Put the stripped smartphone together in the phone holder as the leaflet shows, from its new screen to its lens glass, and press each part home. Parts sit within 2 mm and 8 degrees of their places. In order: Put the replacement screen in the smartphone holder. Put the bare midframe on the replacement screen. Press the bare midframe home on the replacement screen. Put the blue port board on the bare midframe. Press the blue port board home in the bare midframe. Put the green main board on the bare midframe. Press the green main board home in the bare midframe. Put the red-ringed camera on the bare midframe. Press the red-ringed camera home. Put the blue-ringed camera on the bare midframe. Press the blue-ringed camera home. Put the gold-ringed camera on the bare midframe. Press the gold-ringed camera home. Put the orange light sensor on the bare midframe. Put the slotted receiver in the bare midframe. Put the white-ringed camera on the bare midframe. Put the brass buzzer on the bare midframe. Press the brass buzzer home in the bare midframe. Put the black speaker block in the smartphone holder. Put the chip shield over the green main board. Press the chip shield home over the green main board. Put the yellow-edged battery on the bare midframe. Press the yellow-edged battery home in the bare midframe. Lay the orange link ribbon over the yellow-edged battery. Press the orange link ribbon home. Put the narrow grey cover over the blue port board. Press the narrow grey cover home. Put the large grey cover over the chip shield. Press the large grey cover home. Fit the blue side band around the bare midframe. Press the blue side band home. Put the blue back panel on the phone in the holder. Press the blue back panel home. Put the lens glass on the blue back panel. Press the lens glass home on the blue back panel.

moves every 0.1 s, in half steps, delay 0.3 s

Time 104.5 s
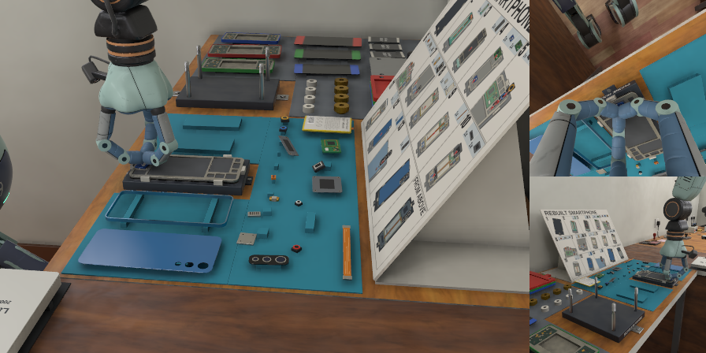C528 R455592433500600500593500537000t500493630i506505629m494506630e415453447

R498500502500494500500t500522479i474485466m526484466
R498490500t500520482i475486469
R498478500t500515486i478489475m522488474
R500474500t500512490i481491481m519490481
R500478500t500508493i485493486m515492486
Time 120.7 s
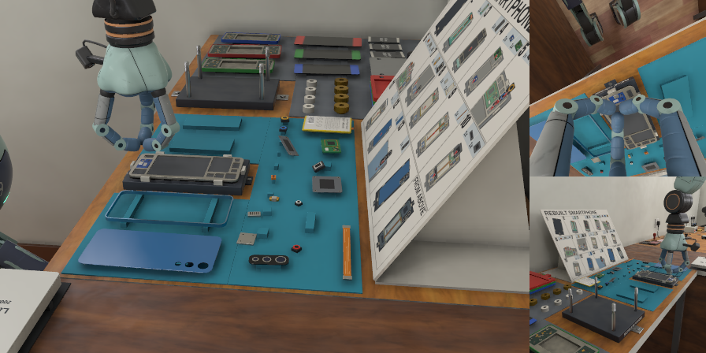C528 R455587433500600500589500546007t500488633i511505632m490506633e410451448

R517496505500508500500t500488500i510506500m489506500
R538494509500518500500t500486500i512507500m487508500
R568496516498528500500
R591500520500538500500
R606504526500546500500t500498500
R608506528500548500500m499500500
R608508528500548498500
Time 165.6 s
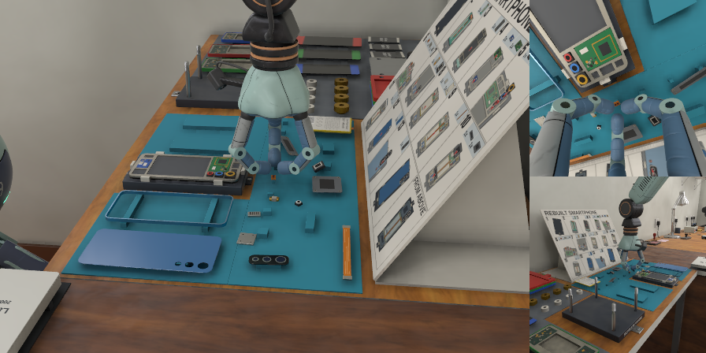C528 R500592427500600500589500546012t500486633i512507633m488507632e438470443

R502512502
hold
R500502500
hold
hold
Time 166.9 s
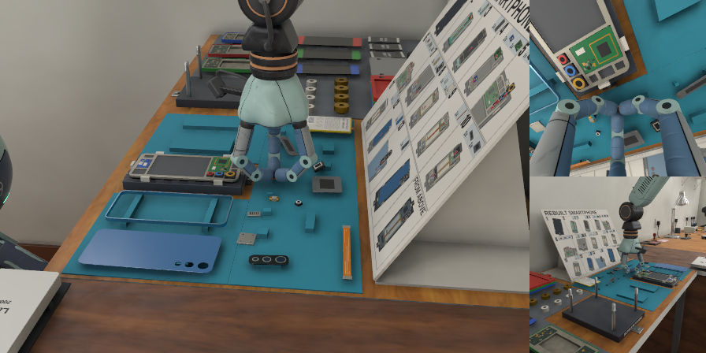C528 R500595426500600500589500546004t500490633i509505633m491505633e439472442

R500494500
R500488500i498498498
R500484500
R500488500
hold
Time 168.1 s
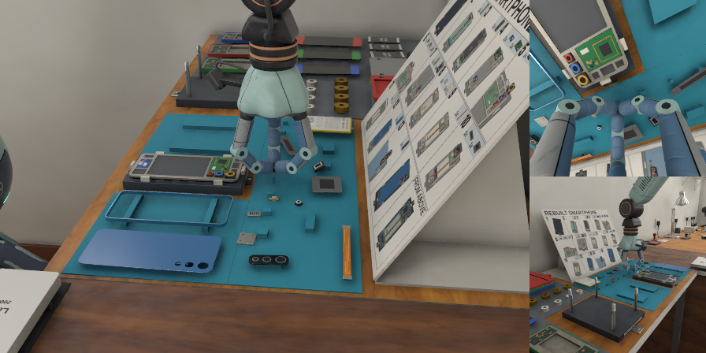C528 R500592426500600500589500546004t500490633i509505632m491505633e438470443

R445498536500510502500
R467502522
R489504508500502500500
hold
R500502500
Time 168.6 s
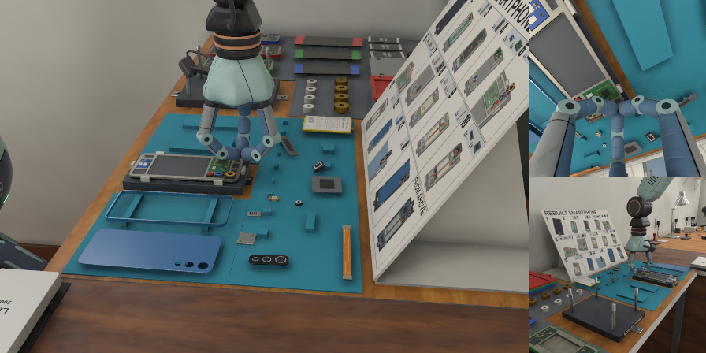C528 R488591435500600500592500540004t500490633i509505632m491505632e431464446

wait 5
R500502500
hold
R500504500
R500506500
hold
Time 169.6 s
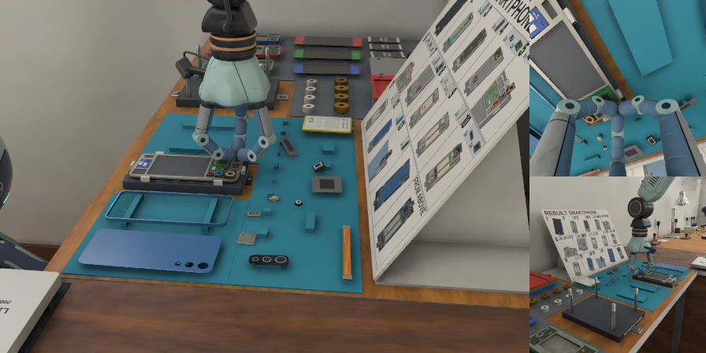C528 R487592435500600500592500539004t500490633i509505632m491505632e431463446

hold
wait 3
Rt500501499i499500499m501499499
Rt500499500i499500500m501500500
Rt500498500i502501500m498501500
Rt500496500i504502500m497502500
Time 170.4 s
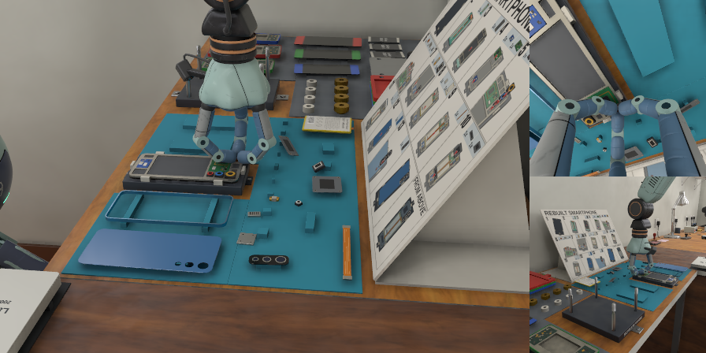C528 R487593435500600500592500539004t500490633i509505632m491505632e431464446

Ri503502500
Ri502501500m498501500
hold
hold
R500498500t500499501
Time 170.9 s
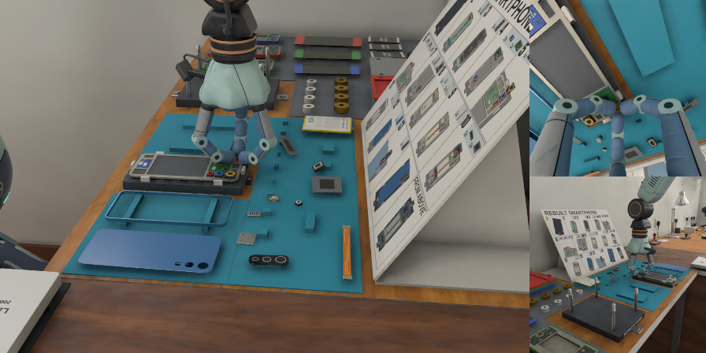C528 R487593435500600500592500539010t500487632i511507632m489507632e431464446

R500494500
R500492500t500499500
R500492500
R500494500
R500496500
hold
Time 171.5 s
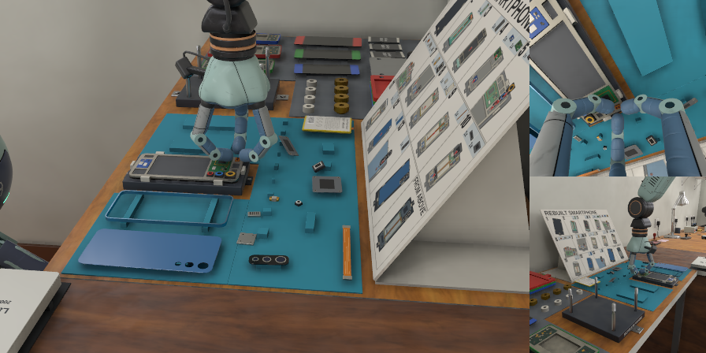C528 R487591435500600500592500539012t500486633i512507632m488507632e431463446

hold
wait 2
R494496503503498506500
R491492506506498509500
R489498508508500511500
R489506508508500511500
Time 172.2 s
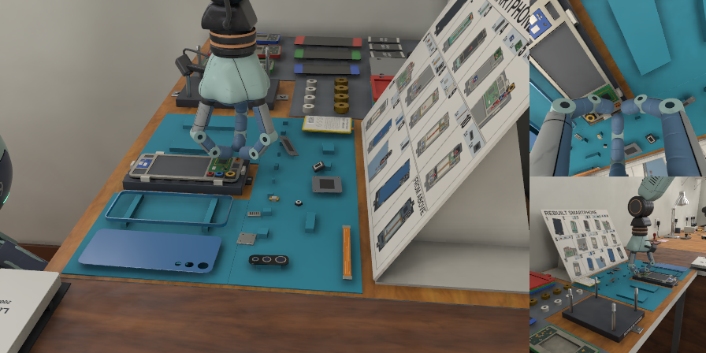C528 R487591435500600500592500539012t500486633i512507632m488507632e430463446

R493510505505500507500
R498510502
R500510500
R500510500
hold
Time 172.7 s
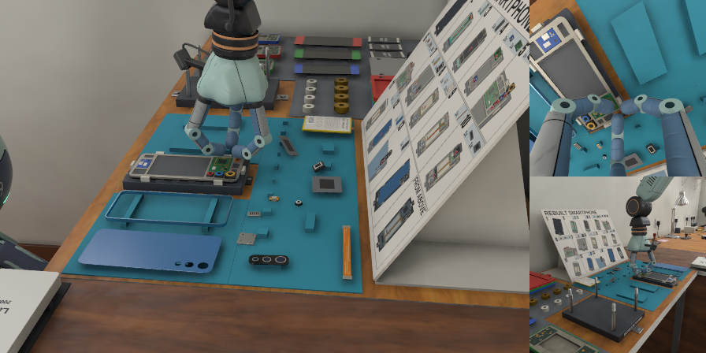C528 R485591437492599506591505540012t500486633i512507632m488507632e432464446

hold
R500492500m499501502
R500480500
R500472500
R500474500
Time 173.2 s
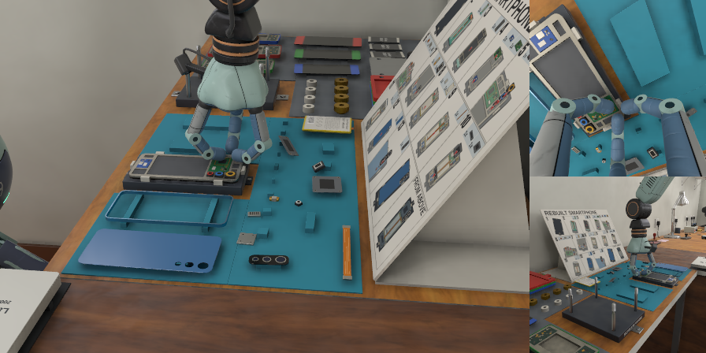C528 R485593437492599506591505540011t500486633i512507632m489507631e433465445

R500484500
hold
hold
hold
hold
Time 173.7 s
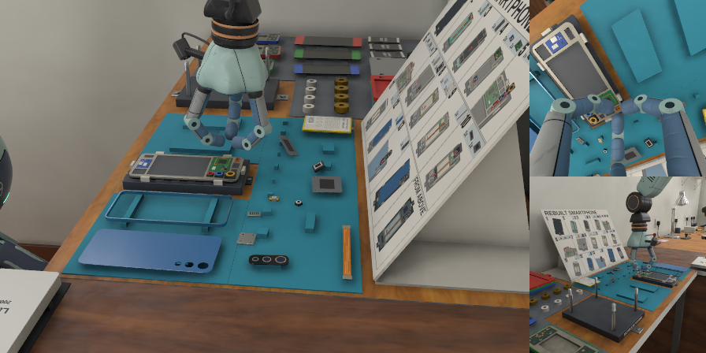C528 R485587437492599506591505540012t500486633i512507632m488507633e430463446

R503498491498512500500t500499500i501501500m499500500
R505496481494528499500
R510500466492548499500
R514504453489564498500
R515508445487576496500
R516510442487580494500
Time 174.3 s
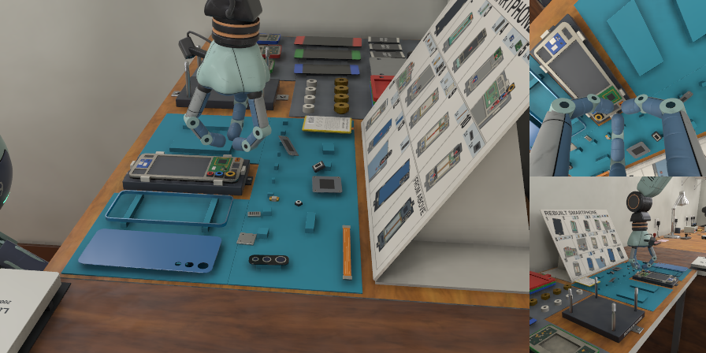C528 R486586434493600504596506526014t500485633i513507632m487507633e429463446

R516510440487580494500
R516512440489580494500
R516514440490582490500
R516514442490580490500
R517514444490578490500
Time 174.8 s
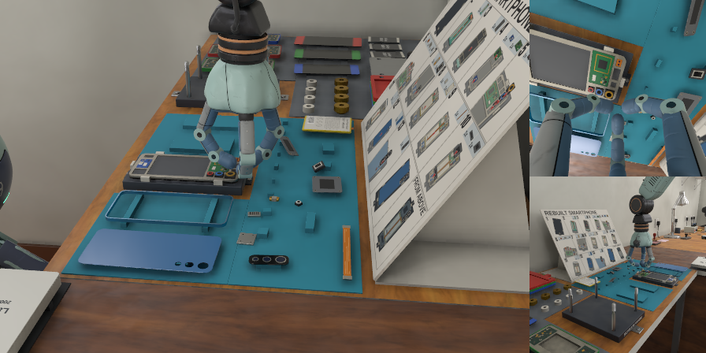C528 R490589419497600497590501456014t500485633i513508633m487507633e432465441

R513516449492572489500
R509516460494556489500
R508514474497536492500
R504508487497518496500
hold
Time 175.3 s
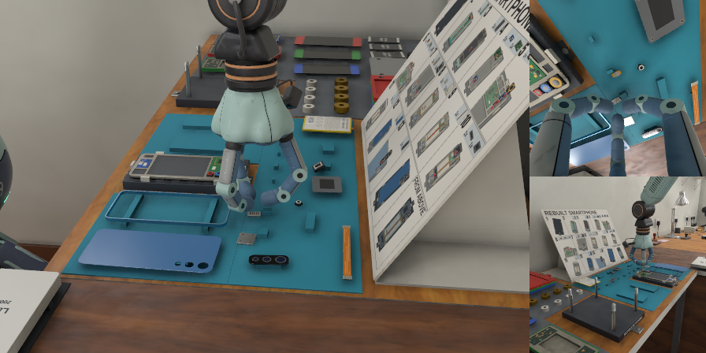C528 R494593403502599490538490408014t500485633i513508633m487507633e435470436

hold
hold
hold
R500504502
R498508502
R498508502
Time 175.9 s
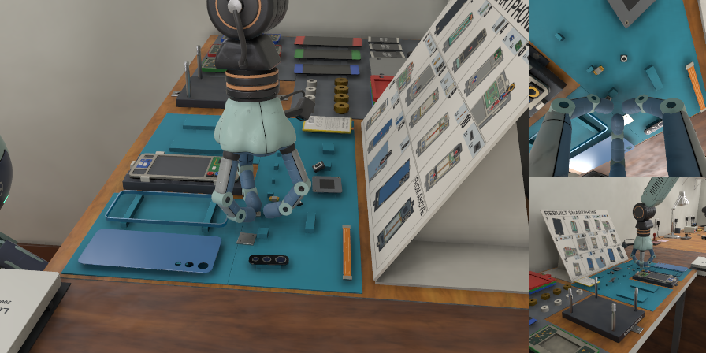C528 R495594401503599488527487404014t500485633i513508633m487507633e436471435

R500508500
R500506500
hold
R501502494
R502502487
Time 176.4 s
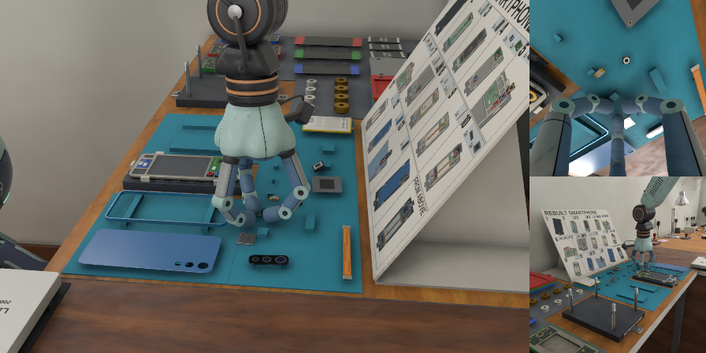C528 R495596401503599488527487405014t500485632i513508633m487507633e437472434

R503502485
R504502487t500499501
R503502491
hold
R500498500t500499502
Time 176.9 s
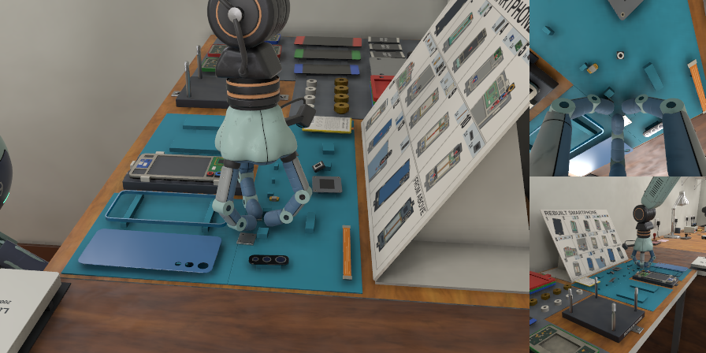C528 R495596399503599488527488404014t500485632i513508633m487507633e437472433

R500494500
R500490500t500499501
R498488502502494500500
R497492515513470506500t500500499
R496498523522450510500
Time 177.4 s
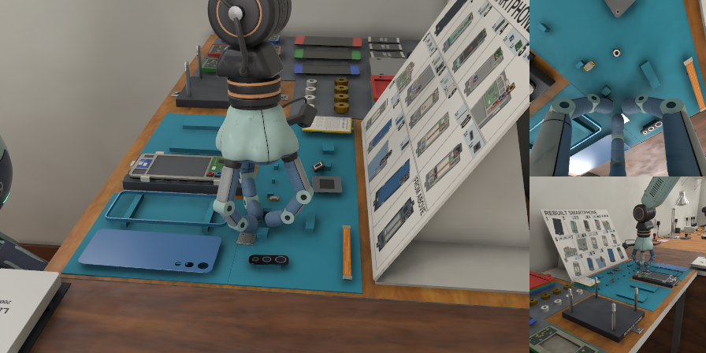C528 R495595398503599488527487405014t500484634i513508633m487507633e437472433

R499500516517462507500
hold
hold
hold
hold
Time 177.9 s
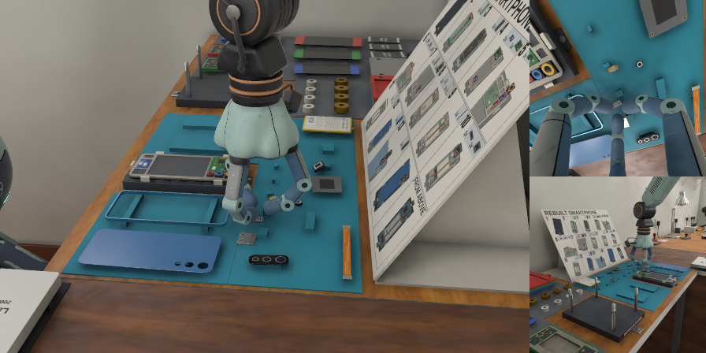C528 R494594402500600500551500414014t500484633i513508633m487507633e437473432

R500506500
R500512502500502500500
R500514502
R500512500
R500508500
hold
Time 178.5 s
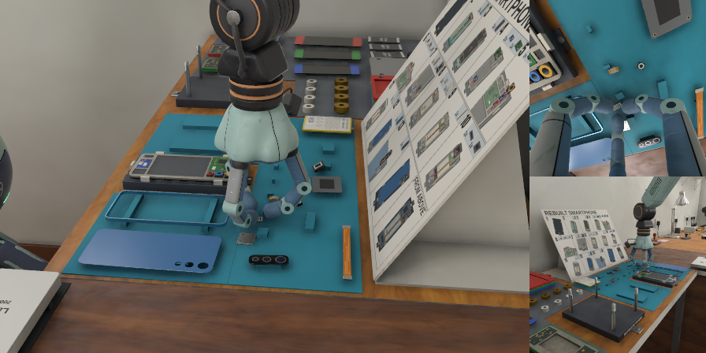C528 R495596402500600500551500414014t500484633i513508633m487507633e438473432

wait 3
Rt500501499i499499499m502499498
Rt500502499i497498499m504498498
Rt500501500i499499500m502499499
Rt500502499i498499499m502499499
hold
Ri498499499m502499499
